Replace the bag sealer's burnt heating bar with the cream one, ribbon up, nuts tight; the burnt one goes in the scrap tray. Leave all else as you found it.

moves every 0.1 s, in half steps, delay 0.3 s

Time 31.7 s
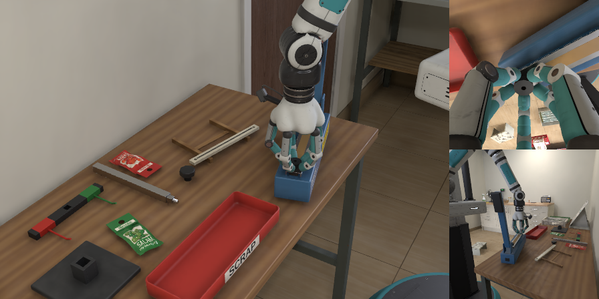C533 R534662484500600500598500480026t500479646i519494646m512517645r488517645l480493646e589513492

R503498501500604500500m501501501r499501501l498499501
R503498501500604500500i502499501m502501501r499502501
R502498499500604500500t500499501i502499501
R502498499500604500500
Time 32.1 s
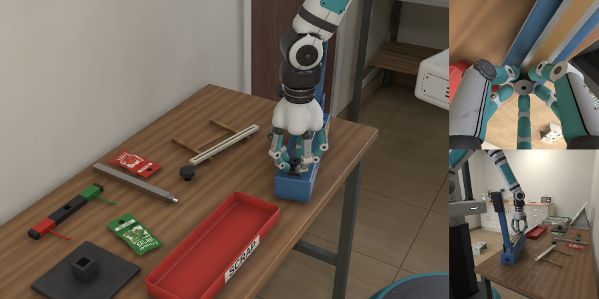C533 R534662484500600500572500430032t500476646i522493646m513519645r486519645l477493646e589513491

R503498501500604500500m501501500
R503498501500604500500
R501498502498604501500
R500498500501604502500
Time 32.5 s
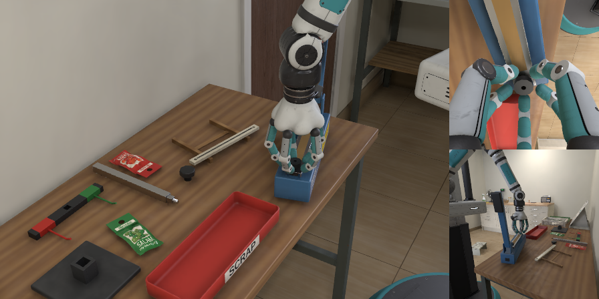C533 R534662484500600500501500400035t500474647i524492647m515520646r485521646l476493647e589513491

R503498501500604500500
R502498499500604500500
R503498501500604500500
R503498501500604500500
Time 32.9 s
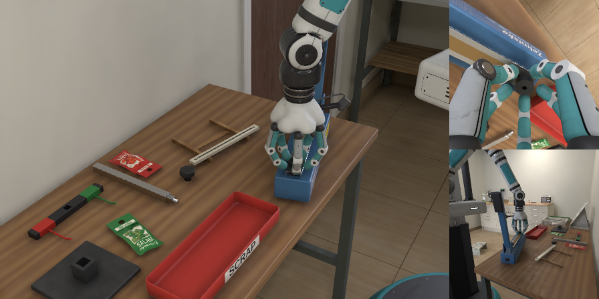C533 R534662484500600500437500422036t500474647i525492647m516521646r485521646l476493647e589513491

R503498501500604500500
R502498499500604500500
R502500499501604502500
R503498501501604502500
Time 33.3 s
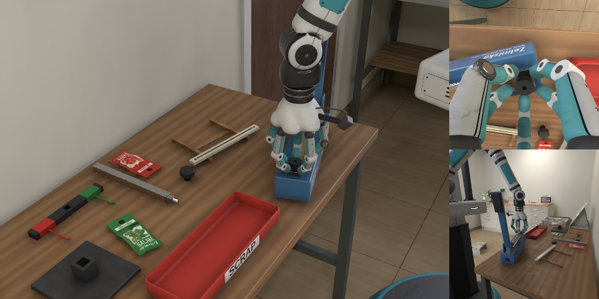C533 R534662484500600500400500499036t500474647i525492647m516521646r485521646l476493647e589513491

R503498501498604501500
R503498501498604501500
R503498501500604500500
R503498501500604500500
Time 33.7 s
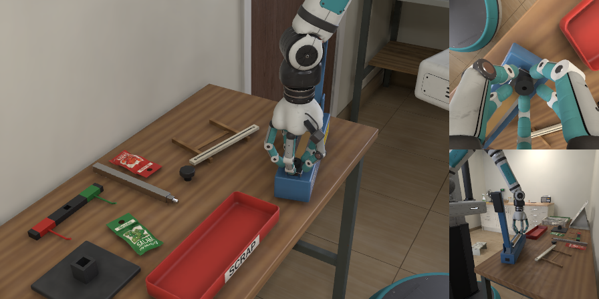C533 R534662484500600500429500570036t500474647i525492647m516521646r485521646l476493647e589513491

R502498499500604500500
R503498501500604500500
R503498501501602502500
R503498501501602502500t500504500i497501500m498498500r501498500l503501500
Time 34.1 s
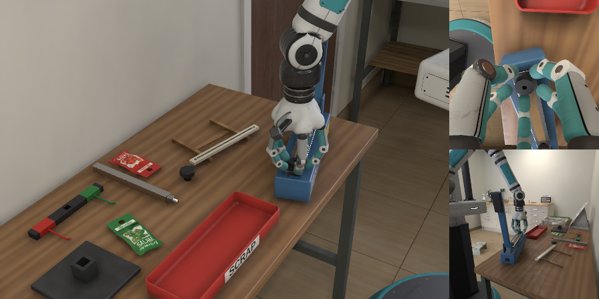C533 R534662484500600500499500600036t500474647i525492647m516521646r485521646l476493647e589513491

R502498499500604500500t500506500i495502500m497497500r502496500l505501500
R500498500500592500500t500506500i495502500l505501500
R501498502500552500500i495502499m497496500r503496500l505501499
R503498501i499500499m499498500r501499500l501500499
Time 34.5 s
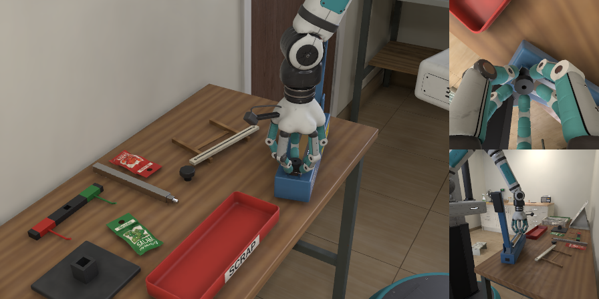C533 R534662484500600500570500572033t500476647i524492647m515520646r486520646l477493647e589513491

R503498501500502500500t500504498i495501498m498497498r503497498l504502498
Rt500508496i491503496m496494496r505494496l508503496
Rt500510494i488504494m494492494r506491494l511504494
R503498501500486500500t500509495i490503495
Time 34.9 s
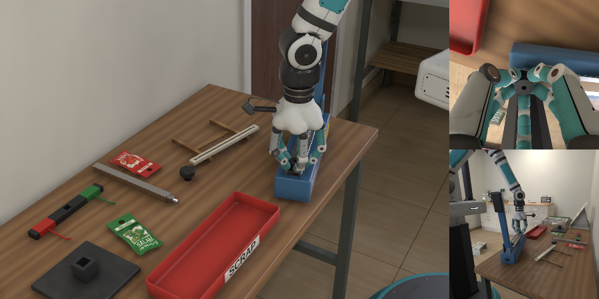C533 R534662484500600500589500545025t500480647i519494646m512517646r488517646l481494646e589513491

R504498500500448500500m495493496l510503495
R504498500500412500500m496493496
R503496501500398500500r505493496
R503496501500396500500
R503498501500396500500
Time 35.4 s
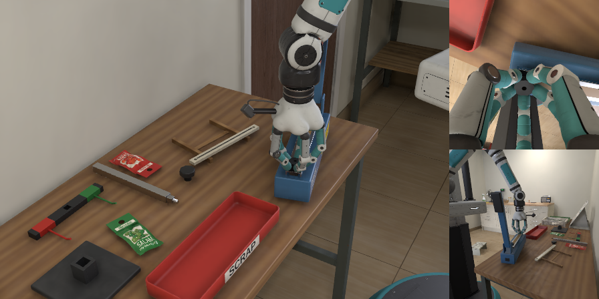C533 R534662484500600500585500553022t500481646i517495646m510516645r489515645l483494645e589514491

R503498501500396500500
R503498501500396500500
R503498501500396500500i490502494m497492496l509504495
R503498501500396500500
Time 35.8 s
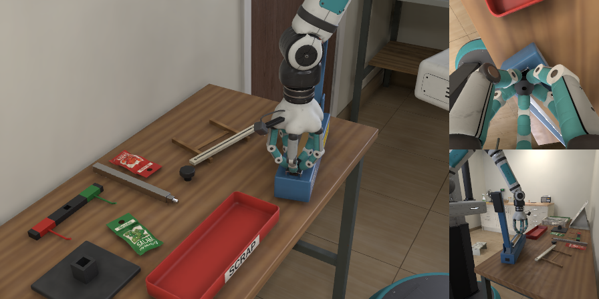C533 R534662484500600500516500599022t500481646i517495646m510516645r489515645l483494645e589513491

R503498501500396500500
R503496501500396500500
R503496501500396500500
R503498501500396500500
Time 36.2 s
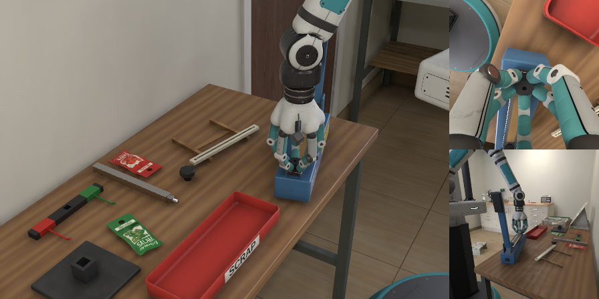C533 R534662484500600500441500581022t500481646i517495645m511516645r489515645l483494645e589513491

R503498501500396500500
R503498501500396500500
R502498499500396500500
R502498499500394500500
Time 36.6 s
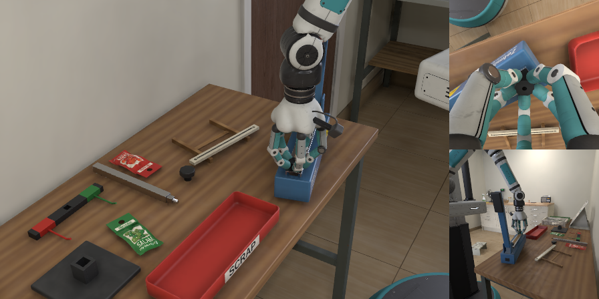C533 R534662484500600500401500516022t500482646i517495645m511516645r489516645l483494645e589513491

R502498499500394500500
R502498499500396500500
R503498501500396500500
R503498501501396502500
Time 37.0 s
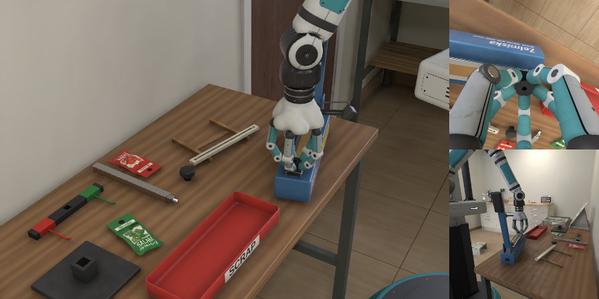C533 R534662484500600500419500441022t500482646i517495645m511516645r489516645l483494645e589513492

R502498499501396502500
R502498499500396500500
R503498501500396500500
R503498501500396500500
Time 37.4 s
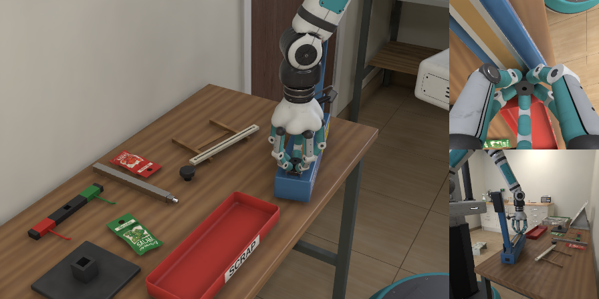C533 R534662484500600500485500401022t500482646i517495645m511516645r489516645l483495645e589513492

R503498501500396500500
R503498501500396500500
R504498500501398502500
R504496500501424502500
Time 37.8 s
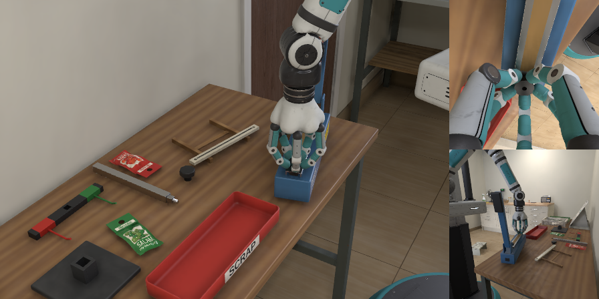C533 R534662484500600500551500414022t500481646i517495645m511516645r489516645l483495645e589513492

R503494501500466500500
R503492501500492500500
R503488501
R502484499
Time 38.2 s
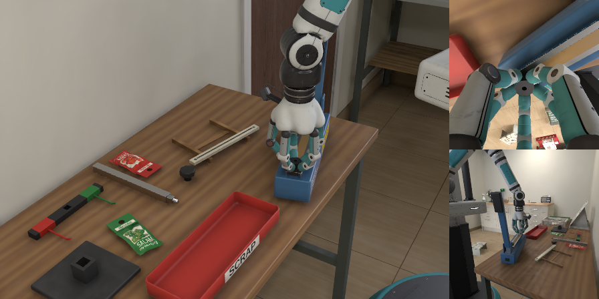C533 R534662484499600500597501477022t500481646i517494645m511516645r489516645l483495645e589513491

R502480499
R503484501
R503492501r504491495l510503494
Ri491504495r503490495
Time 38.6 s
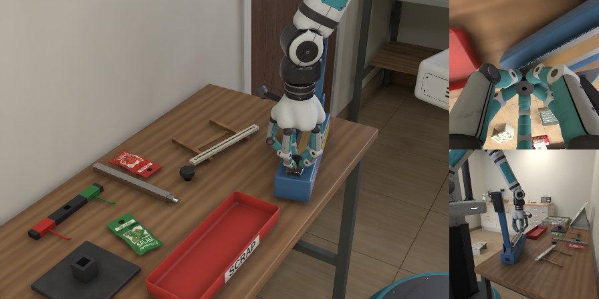C533 R534660484500600500598500481022t500481646i517495645m511516645r489516645l483495645e590512492

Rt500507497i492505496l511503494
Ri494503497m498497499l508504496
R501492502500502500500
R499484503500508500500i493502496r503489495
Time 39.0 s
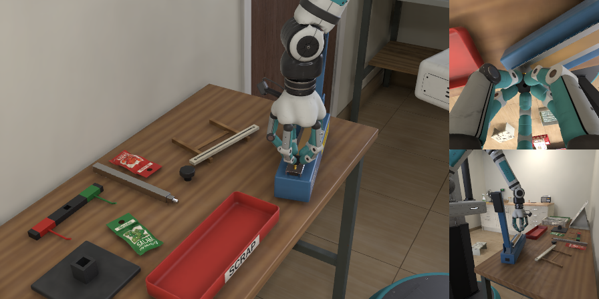C533 R534658484500600500598500480020t500483645i514495644m510513644r490517645l484495644e592511492

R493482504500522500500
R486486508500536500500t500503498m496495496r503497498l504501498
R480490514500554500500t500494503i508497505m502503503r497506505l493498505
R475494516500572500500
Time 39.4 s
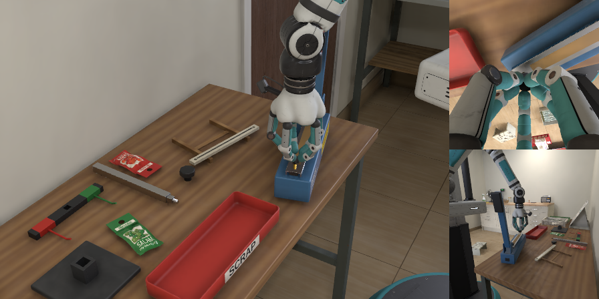C533 R534656484500600500597500478012t500487644i511497642m510512644r491510643l489496642e592510492

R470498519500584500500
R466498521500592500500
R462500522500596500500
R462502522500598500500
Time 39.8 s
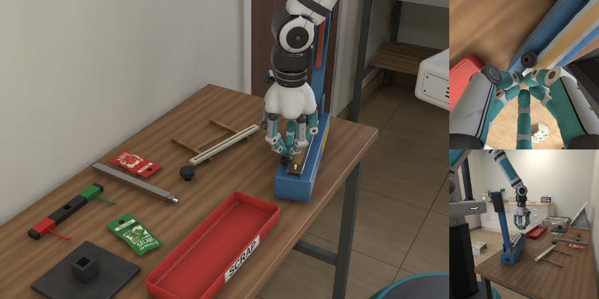C533 R529654487500600500581500442017t500484646i514495645m510513645r491513645l485495645e591511493

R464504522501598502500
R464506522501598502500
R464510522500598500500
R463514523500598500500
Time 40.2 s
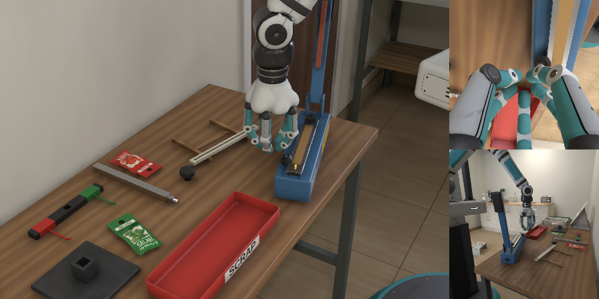C533 R521655492501600500523500403020t500482647i517494646m511514646r489515647l483495647e587515496

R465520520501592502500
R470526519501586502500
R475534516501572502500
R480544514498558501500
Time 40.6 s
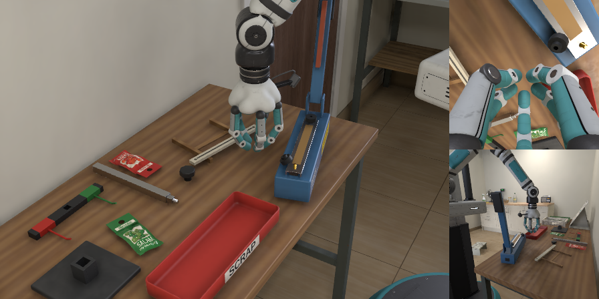C533 R513657496501600500459500409020t500482647i517494646m511514646r489515647l483495647e582520498

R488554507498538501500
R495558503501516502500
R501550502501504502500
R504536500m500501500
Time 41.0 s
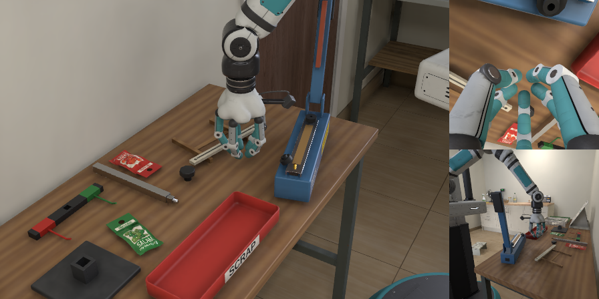C533 R506666500500600500413500451020t500482647i517494646m511514646r489515647l483495647e575528500

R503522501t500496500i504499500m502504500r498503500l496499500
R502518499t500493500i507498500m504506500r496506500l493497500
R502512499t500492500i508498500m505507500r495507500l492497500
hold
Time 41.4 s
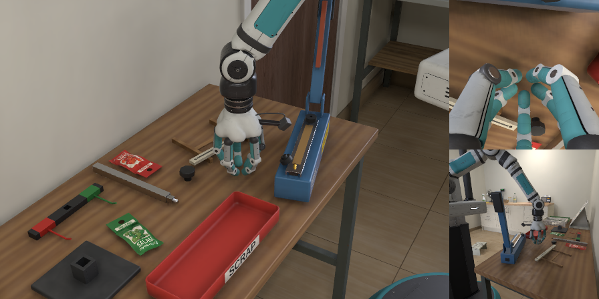C533 R505676501500600500409500458020t500482647i517494646m511514646r489515647l483495647e570535500

hold
Rr499501500
hold
hold
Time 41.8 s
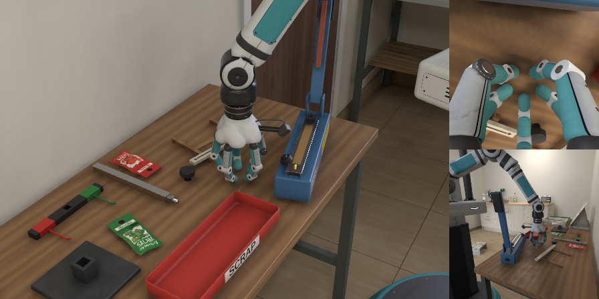C533 R505680501500600500409500458036t500474647i524492646m515521646r485521647l476492647e569537500

R503484501498498497500t500501500i499500500m499499500r501499500l501500500
R503468501498500492500t500503499i496501499m498497499r503496498l505502498
R503450501495500487500t500501500i499500500m500499500r500499500l501500500
R503436498494500481500
R511430496492502473500
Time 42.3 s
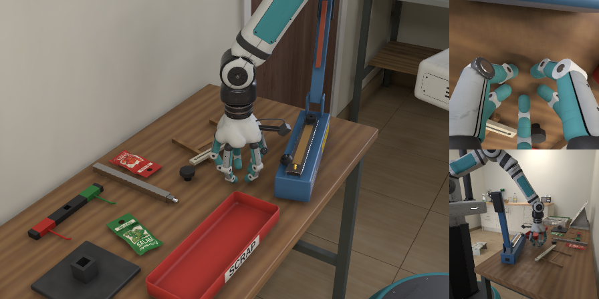C533 R505679501501600499409501458038t500473647i526492646m516522646r484522647l474492647e569537500

R523432492490504466500l499500500
R536442487491506464500
R548456482490506462500
R551472481491506464500
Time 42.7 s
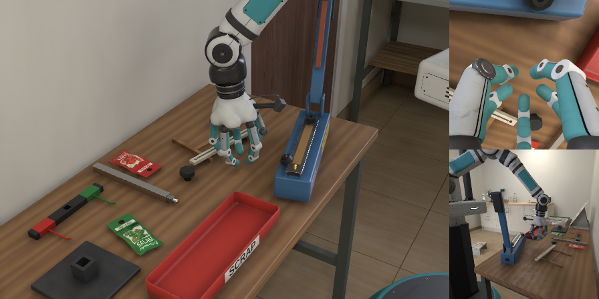C533 R506666500515599495410512458035t500474646i524492646m515521646r485520647l476492647e571534501

R549486481496506468500
R546502483497504474500
R541510486498504480500
R531516490499502489500
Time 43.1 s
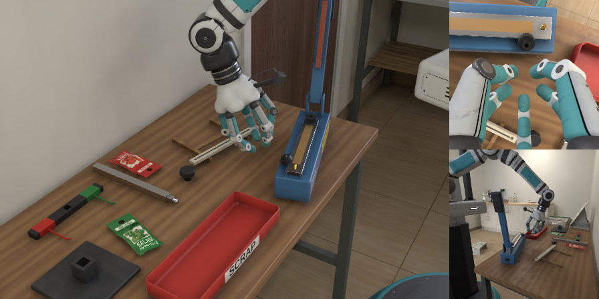C533 R514657497537592488413530460036t500474646i524492646m516521646r484521647l476492646e570535502

R521516493
R511510499
hold
R503500501
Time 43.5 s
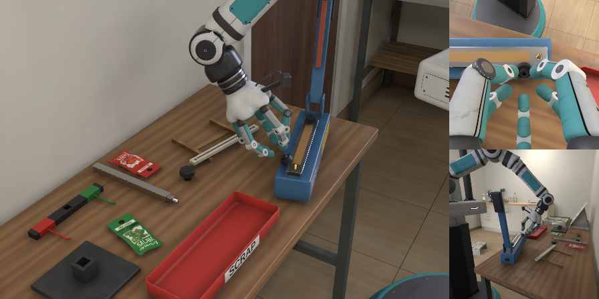C533 R524658493553584485419544462036t500474646i524492646m516521646r484521647l476492646e568538501

hold
hold
hold
R508504498
R512512498
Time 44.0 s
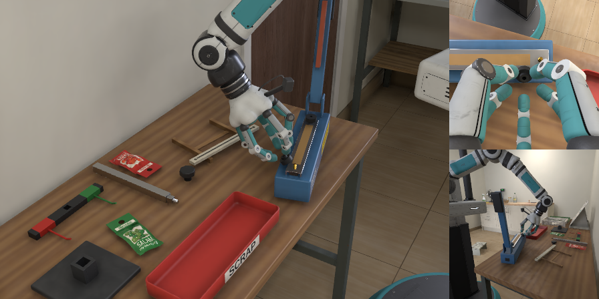C533 R525660493553584484419544462036t500474646i524492646m516521646r484521647l476492646e568539501

R514516497
R512514498
R511512496
R510510497t500501500i499500500m499500500r501499500l501500500
Rt500505500i496501500m497497500r503496500l504501500
